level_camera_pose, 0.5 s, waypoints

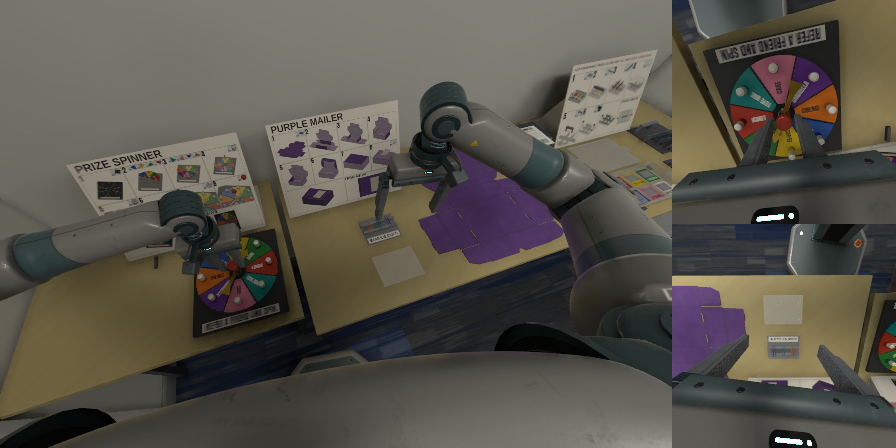R 172 498 371, 0 100 0, -99 0 -17, 128. L -286 644 294, 0 100 6, -97 1 -23, 40. Base. Camera 1517, 0 83 55, 100 0 0
R543624343500600500401500483128 L428661324500600506403501477040 B500500500

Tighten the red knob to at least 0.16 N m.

L429661324500600501486500401040
